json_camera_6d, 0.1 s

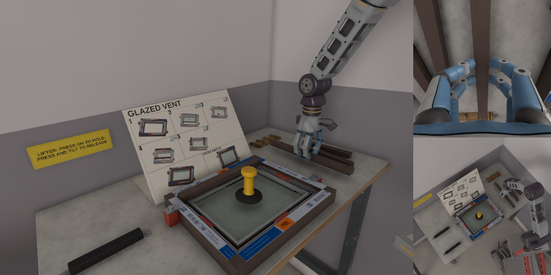R 372 56 839, 6 93 37, -82 26 -52, 19, tips 19 -17 146, 18 18 146, -18 17 145, -18 -18 146. Base. Camera 429, -6 -93 -37
{"arm": {"position": [0.372, 0.056, 0.839], "rotation": [0.576, 0.272, -0.771, -0.816, 0.260, -0.517], "gripper": 0.019, "thumb": [0.019, -0.017, 0.146], "index": [0.018, 0.018, 0.146], "middle": [-0.018, 0.017, 0.145], "ring": [-0.018, -0.018, 0.146]}, "base": [0.000, 0.000, 0.000]}

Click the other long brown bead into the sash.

{"arm": {"position": [0.356, 0.035, 0.803], "rotation": [0.397, 0.314, -0.862, -0.916, 0.198, -0.349], "gripper": 0.004, "thumb": [0.019, 0.007, 0.132], "index": [0.018, -0.019, 0.125], "middle": [-0.018, -0.018, 0.125], "ring": [-0.018, 0.019, 0.125]}, "base": [0.000, 0.000, 0.000]}
